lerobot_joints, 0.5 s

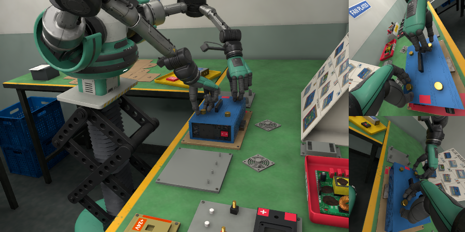R joints 136 34 -144 126 77 -14 32, 402 -43 91, 0 0 -100, 47 88 0, 27, tips 15 26 124, 24 68 125, 6 68 125, -10 41 66, -21 39 59. L joints 109 52 -116 109 98 -36 -12, 485 99 91, 1 2 -100, -45 89 1, 27, tips 15 -26 124, 24 -68 126, 6 -68 125, -10 -40 66, -21 -40 59. Torso joints 241. Base. Camera 680 -938 492, -36 84 -41, 93 36 -8
{"right_j1.pos": 135.6, "right_j2.pos": 34.4, "right_j3.pos": -144.5, "right_j4.pos": 125.7, "right_j5.pos": 77.5, "right_j6.pos": -14.3, "right_j7.pos": 31.9, "right_grip.pos": 28, "right_thumb_x.pos": 15.4, "right_thumb_y.pos": 26.1, "right_thumb_z.pos": 123.9, "right_index_x.pos": 24.1, "right_index_y.pos": 67.5, "right_index_z.pos": 125.1, "right_middle_x.pos": 6.3, "right_middle_y.pos": 67.8, "right_middle_z.pos": 125.2, "right_ring_x.pos": -10.0, "right_ring_y.pos": 40.6, "right_ring_z.pos": 66.1, "right_little_x.pos": -21.4, "right_little_y.pos": 39.3, "right_little_z.pos": 59.4, "left_j1.pos": 108.9, "left_j2.pos": 52.1, "left_j3.pos": -115.7, "left_j4.pos": 109.2, "left_j5.pos": 97.9, "left_j6.pos": -36.0, "left_j7.pos": -12.1, "left_grip.pos": 28, "left_thumb_x.pos": 15.0, "left_thumb_y.pos": -25.9, "left_thumb_z.pos": 123.8, "left_index_x.pos": 23.7, "left_index_y.pos": -67.5, "left_index_z.pos": 125.5, "left_middle_x.pos": 5.8, "left_middle_y.pos": -68.1, "left_middle_z.pos": 125.2, "left_ring_x.pos": -9.7, "left_ring_y.pos": -39.9, "left_ring_z.pos": 65.7, "left_little_x.pos": -21.1, "left_little_y.pos": -39.5, "left_little_z.pos": 59.3, "t1.pos": 241.4, "forward.pos": 0.0, "left.pos": 0.0, "turn_left.pos": 0.0}

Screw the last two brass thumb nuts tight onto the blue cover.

{"right_j1.pos": 122.1, "right_j2.pos": 43.4, "right_j3.pos": -129.9, "right_j4.pos": 118.9, "right_j5.pos": 111.1, "right_j6.pos": -26.8, "right_j7.pos": -23.1, "right_grip.pos": 27, "right_thumb_x.pos": 15.3, "right_thumb_y.pos": 25.6, "right_thumb_z.pos": 124.0, "right_index_x.pos": 24.0, "right_index_y.pos": 67.4, "right_index_z.pos": 125.0, "right_middle_x.pos": 6.3, "right_middle_y.pos": 67.9, "right_middle_z.pos": 125.2, "right_ring_x.pos": -10.0, "right_ring_y.pos": 40.6, "right_ring_z.pos": 66.3, "right_little_x.pos": -20.8, "right_little_y.pos": 38.5, "right_little_z.pos": 58.7, "left_j1.pos": 110.6, "left_j2.pos": 52.8, "left_j3.pos": -117.7, "left_j4.pos": 115.8, "left_j5.pos": 72.6, "left_j6.pos": -36.9, "left_j7.pos": 26.5, "left_grip.pos": 28, "left_thumb_x.pos": 15.1, "left_thumb_y.pos": -25.8, "left_thumb_z.pos": 123.9, "left_index_x.pos": 24.1, "left_index_y.pos": -67.8, "left_index_z.pos": 125.5, "left_middle_x.pos": 5.7, "left_middle_y.pos": -68.3, "left_middle_z.pos": 125.2, "left_ring_x.pos": -9.8, "left_ring_y.pos": -39.8, "left_ring_z.pos": 65.8, "left_little_x.pos": -20.9, "left_little_y.pos": -39.6, "left_little_z.pos": 59.5, "t1.pos": 241.3, "forward.pos": -0.1, "left.pos": 0.0, "turn_left.pos": 0.0}
